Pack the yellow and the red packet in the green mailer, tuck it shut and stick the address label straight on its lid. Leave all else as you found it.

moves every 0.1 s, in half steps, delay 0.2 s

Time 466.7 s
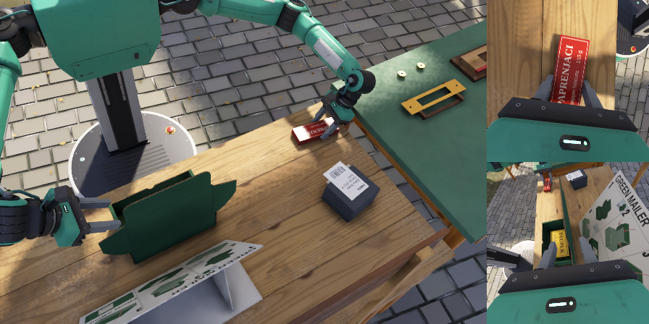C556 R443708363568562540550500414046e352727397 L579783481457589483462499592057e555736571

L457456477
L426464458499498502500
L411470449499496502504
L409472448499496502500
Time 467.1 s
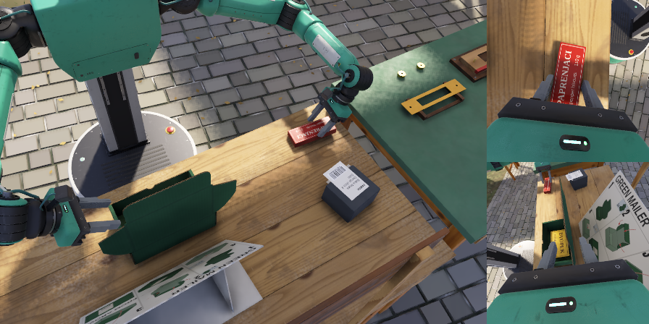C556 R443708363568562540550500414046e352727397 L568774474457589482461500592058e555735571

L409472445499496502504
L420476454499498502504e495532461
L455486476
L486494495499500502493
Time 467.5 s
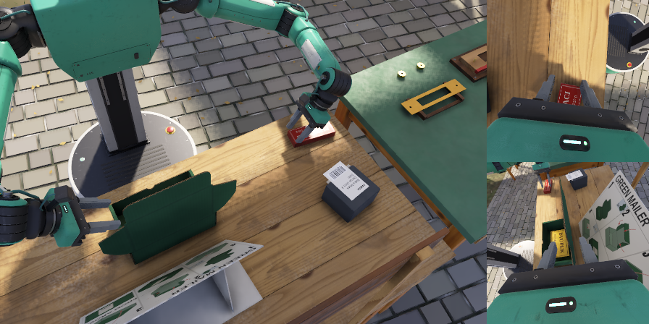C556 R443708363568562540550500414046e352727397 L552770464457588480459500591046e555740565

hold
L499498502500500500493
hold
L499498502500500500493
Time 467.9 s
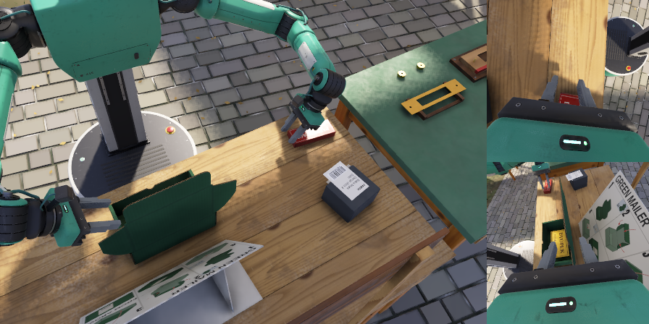C556 R443708363568562540550500414046e352727397 L550769463457588480459500591032e555741564

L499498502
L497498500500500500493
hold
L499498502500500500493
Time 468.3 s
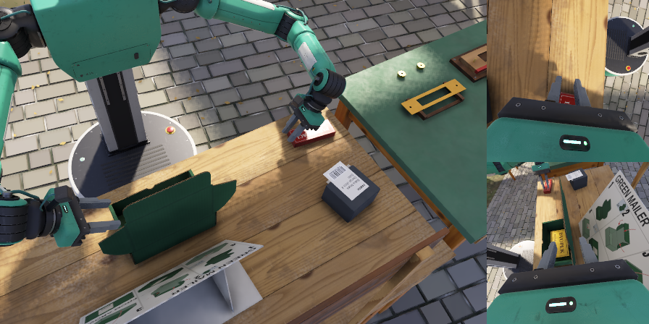C556 R443708363568562540550500414046e352727397 L550769463457588480459500591018e555741564

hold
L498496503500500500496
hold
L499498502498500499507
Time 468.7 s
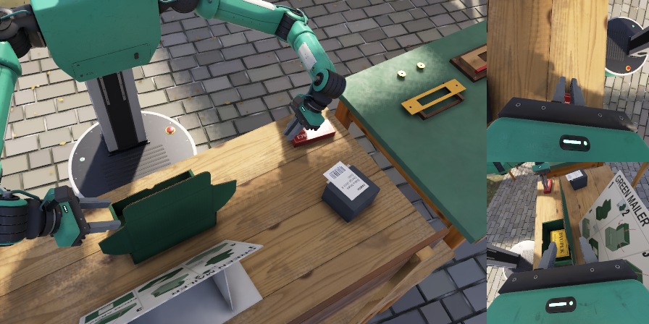C556 R443708363568562540550500414046e352727397 L550769463457588480459500591005e555741564

L508496506
L519492515501502498525
L535490524
L545488530500502500531
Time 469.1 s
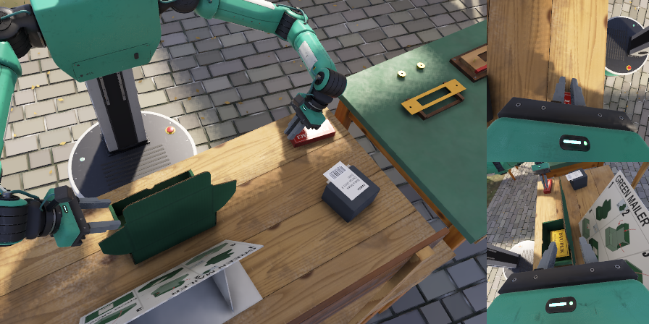C556 R443708363568562540550500414046e352727397 L553769465457588481460500591033e555740565

L548486532500502500500
L552486535501502498530
L553488533501504498500
L553486533500504497500
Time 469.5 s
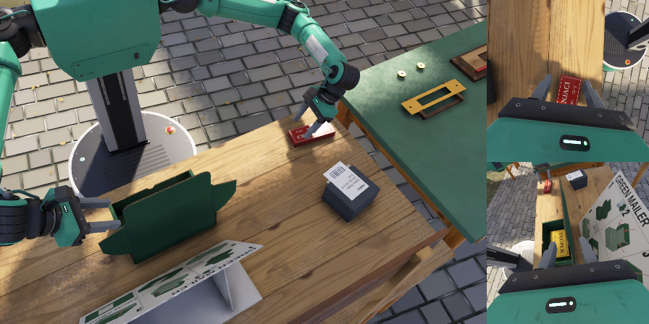C556 R443708363568562540550500414046e352727397 L565766472457588482461500592088e556735568

L544488528
L532490524501502498500
L515494514
hold
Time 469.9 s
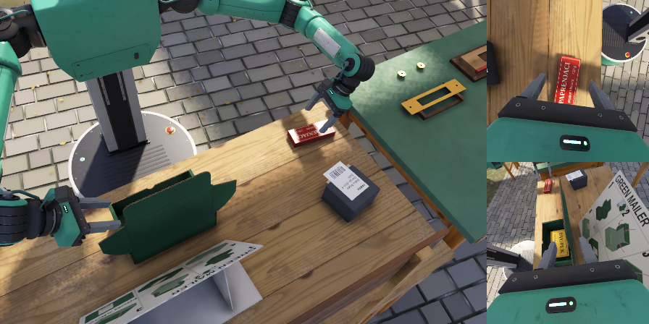C556 R443708363568562540550500414046e352727397 L574764478457589483463500593088e557731570

hold
L499500502
L502512504
L505526506
L508542506
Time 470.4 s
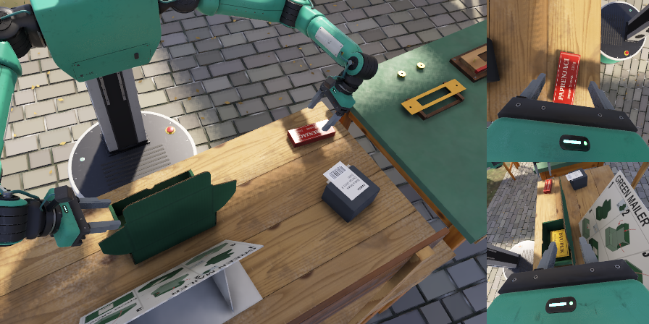C556 R443708363568562540550500414046e352727397 L575766478457589483463500593088e557731571

L510552507500500500492
L507550508
L501544506500500497494
L499536502
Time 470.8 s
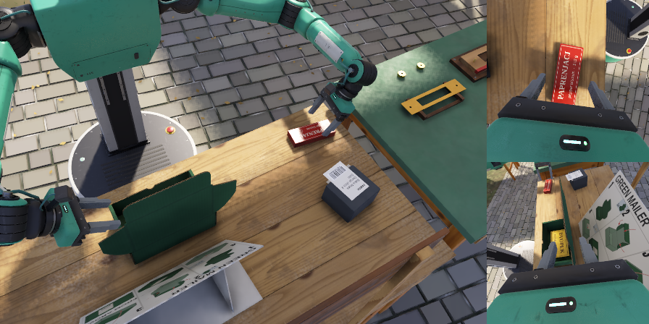C556 R443708363568562540550500414046e352727397 L577776480457589483463500593080e556734571

L497528500500500500500
L497516500
hold
hold
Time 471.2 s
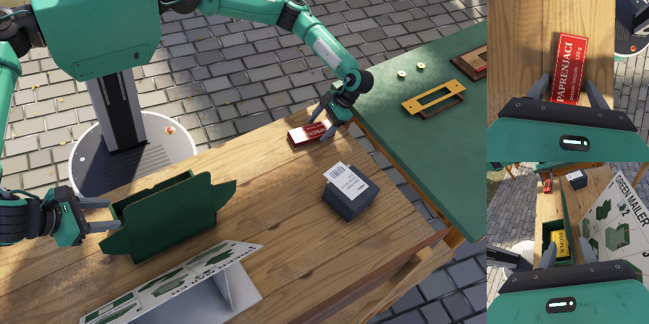C556 R443708363568562540550500414046e352727397 L577783480457589483464500593076e555736571

L499496502500500500493
hold
hold
L496498502500500500493
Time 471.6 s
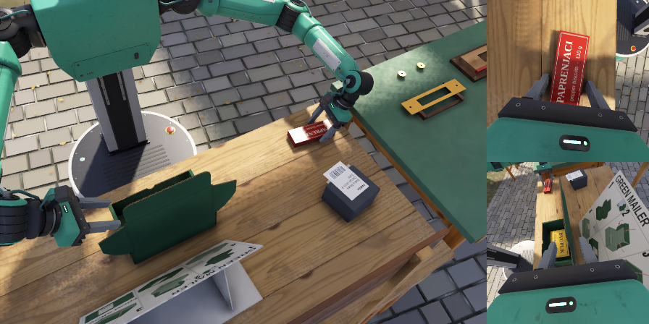C556 R443708363568562540550500414046e352727397 L577783480457589483464500593069e555736571

hold
L499496502498500499493
hold
L497498500501500498493
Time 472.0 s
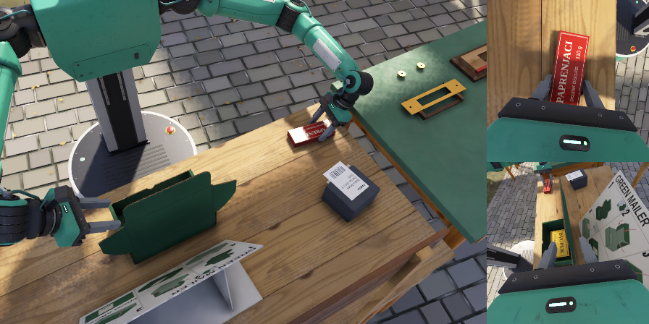C556 R443708363568562540550500414046e352727397 L577783480457589483464500593058e555736571

hold
L497498500500500500493
L499498502500500500504
hold
hold
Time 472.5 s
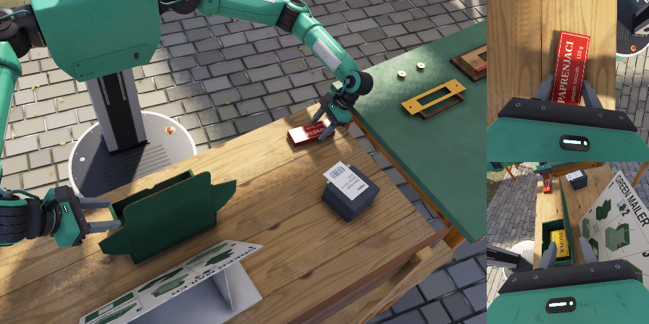C556 R443708363568562540550500414046e352727397 L577783480457589484464500593057e555736571

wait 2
L494478501
L486458495
L457454477497498500500e502502491
L426462461e497516488
L412468453499498502500
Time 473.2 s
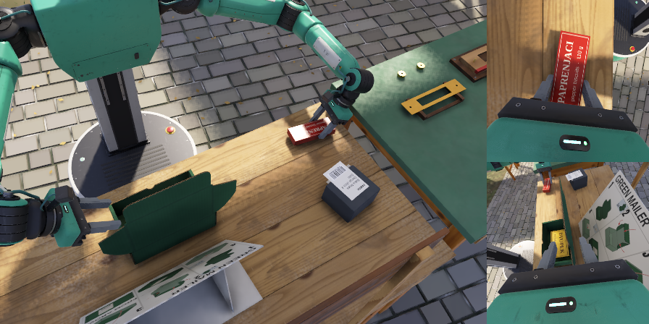C556 R443708363568562540550500414046e352727397 L573777477458589483463500593057e555735571

L412470448500496503500
L410470446499496502500
L410472446499496502500
L412472448499496502500
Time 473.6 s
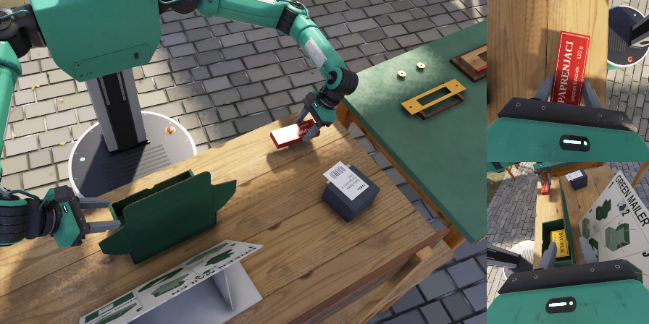C556 R443708363568562540550500414046e352727397 L557772467458589482461500592057e555739565

L413472446498496503500e491536440
L411472445e488536433
L410472446499498502500e489532429
L412472448500496500500e487528425
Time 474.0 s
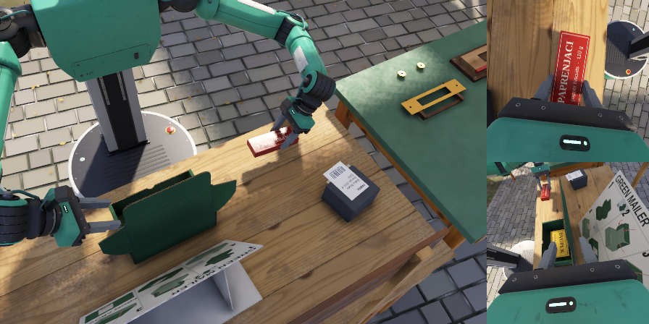C556 R443708363568562540550500414046e352727397 L538766454457588479458501591057e554746553

L412474447
L409474448499496502500
L411476449
L411478449500496500500
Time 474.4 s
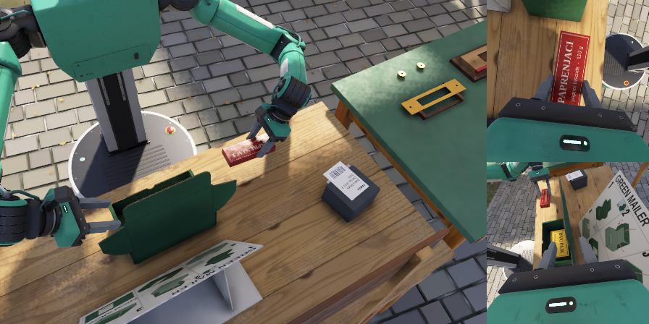C556 R443708363568562540550500414046e352727397 L518761442458588478456501590057e551751537

L410482446e467518412
L410484446502498501500e461516410
L410486443e460510411
L415490440500496500500e456506413
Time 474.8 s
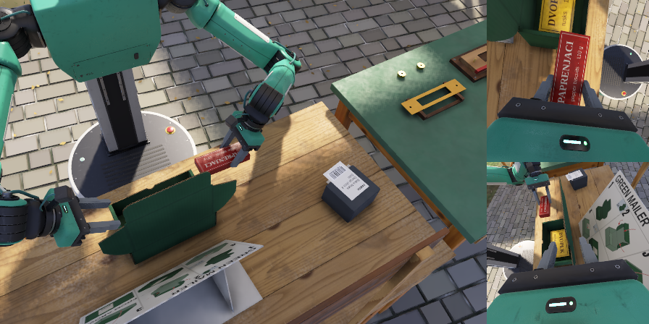C556 R443708363568562540550500414046e352727397 L499756430459588477454501589057e544754518

L417492437
L420496434500498500500
L422500430500498500500
L425504427500498500500
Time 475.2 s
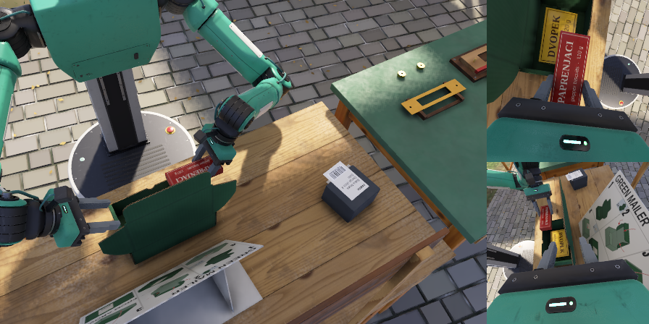C556 R443708363568562540550500414046e352727397 L478755414460589477452500588057e534754499

L431504429500498500500e441496429
L447504444500498500500
L464502462
L483500482499498502500
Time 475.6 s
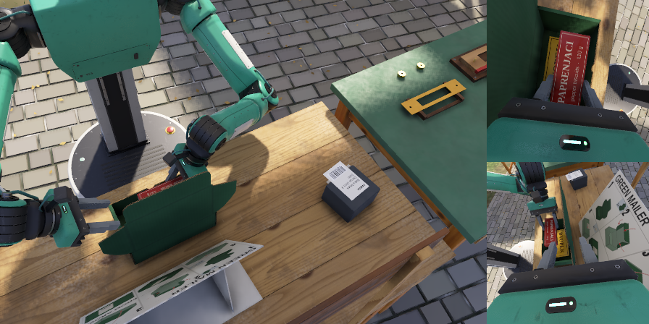C556 R443708363568562540550500414046e352727397 L464756400460589478451500587057e523753484

hold
hold
hold
hold
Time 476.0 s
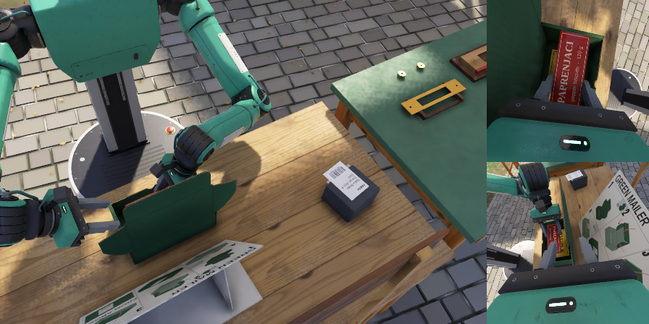C556 R443708363568562540550500414046e352727397 L461757396460589477450500586057e521752482

hold
L502498504
L505498504
hold
hold
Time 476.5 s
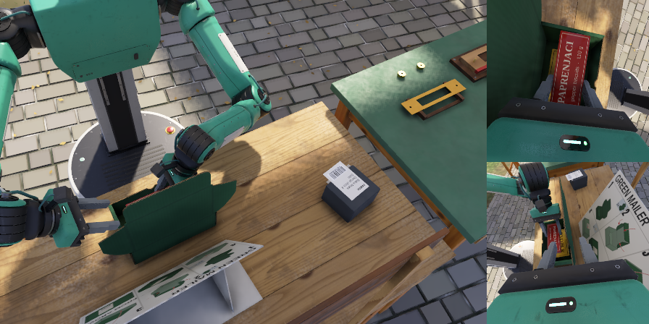C556 R442708363568562540550500414046e351727397 L462757396460589477450500587057e521752482

hold
L503512502
L507528500
L507548500
L502560501
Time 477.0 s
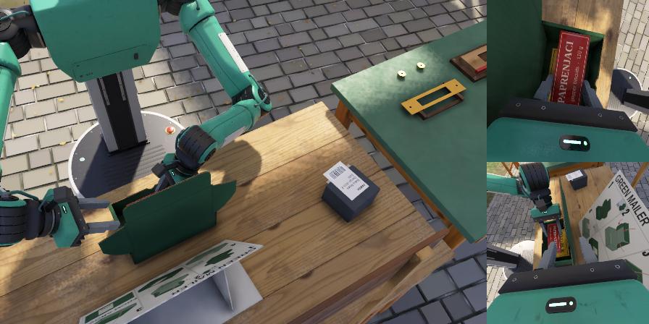C556 R442708363568562540550500414046e352727397 L462759396460589477450500587057e521754484

L500558503
L500546503
L500532503
L499524502500500500520
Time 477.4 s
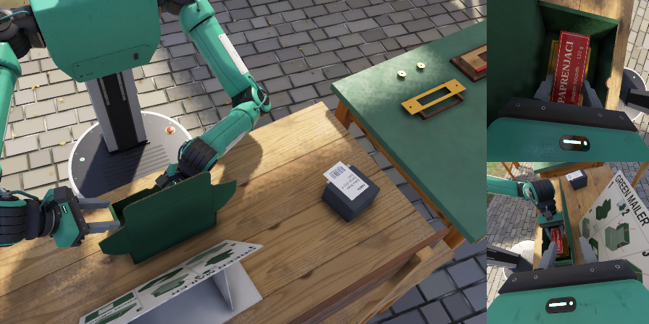C556 R443708363568562540550500414046e352727397 L463772396460589477450500587057e521758488

L499512502
L500502503
hold
hold
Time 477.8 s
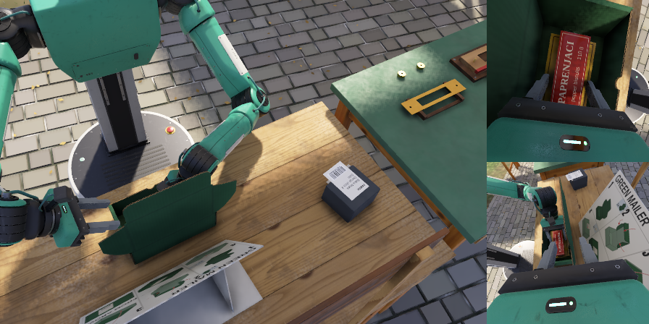C556 R442708363568562540550500414046e352727397 L463776396460589477450500587077e521760489

hold
R511508511 L499478502e493496492
R524520521498500499497 L499454504498500499493e497488488
R535530527 L499432514
R539532525498500499493 L498424532499500502493
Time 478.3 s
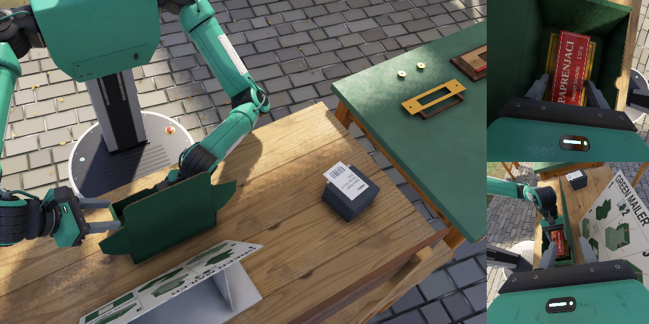C556 R444710364568562540550500414046e352729397 L463773396460589477450500587077e520759488

R533526520 L499448564499500504500
R523518515500500500493 L496484590499500504493
R511508511 L495512589498500503500e523538563
R504500505500500500493 L494528574498500503493
